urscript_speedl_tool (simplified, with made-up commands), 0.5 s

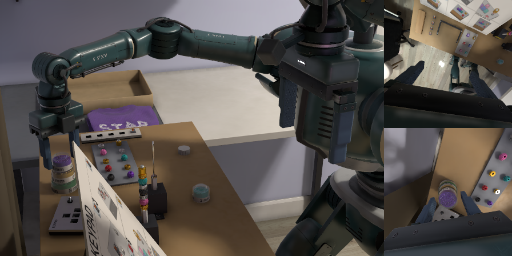R -293 577 1101, 0 100 0, 69 0 72, 60. L 160 325 686, 0 100 0, -39 0 92, 110. Base. Camera 654, 0 42 91, 100 0 0

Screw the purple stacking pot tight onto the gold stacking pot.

right: speedl(in_tool([0.000, 0.000, 0.002, 0.00, 0.00, 0.02]), a=5)
right: rq_move(177)
left: speedl(in_tool([0.000, 0.000, 0.000, 0.00, 0.00, 0.00]), a=5)
left: rq_move(0)
set_base([0.000, 0.000, 0.000])
